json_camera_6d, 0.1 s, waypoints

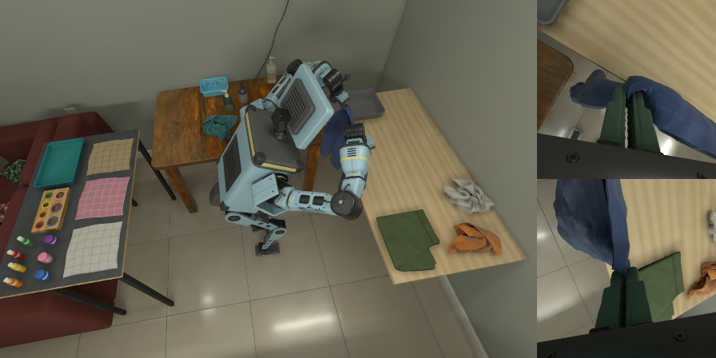R 447 -103 1311, 45 42 79, 88 -37 -31, 3. L 397 -387 1500, 45 43 79, 45 65 -61, 5. Base. Camera 2207, -4 -55 -83
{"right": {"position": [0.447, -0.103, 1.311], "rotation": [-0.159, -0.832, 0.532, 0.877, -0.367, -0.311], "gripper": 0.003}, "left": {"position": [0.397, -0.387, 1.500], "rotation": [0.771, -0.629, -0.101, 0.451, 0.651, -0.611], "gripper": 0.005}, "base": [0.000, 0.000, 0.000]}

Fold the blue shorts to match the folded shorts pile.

{"right": {"position": [0.453, -0.090, 1.331], "rotation": [-0.155, -0.832, 0.532, 0.849, -0.388, -0.359], "gripper": 0.000}, "left": {"position": [0.403, -0.376, 1.521], "rotation": [0.781, -0.618, -0.084, 0.454, 0.656, -0.602], "gripper": 0.000}, "base": [0.001, 0.000, 0.000]}
